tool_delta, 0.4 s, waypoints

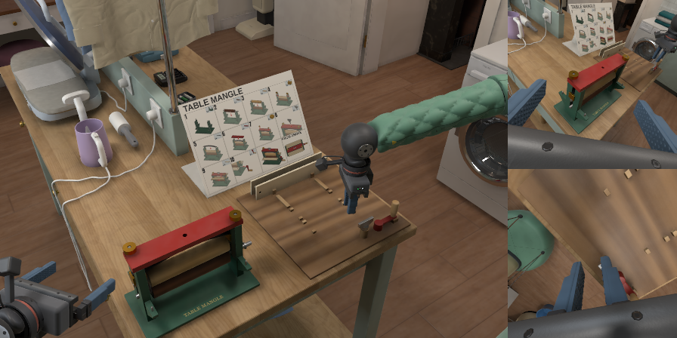R 240 885 963, 0 100 0, -11 0 99, 22. L -311 667 549, 31 37 88, 94 0 -33, 110. Base. Camera 1032, -1 62 79, 100 1 0

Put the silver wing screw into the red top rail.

R449513526500500457500 L500500500500500500500 B500500500
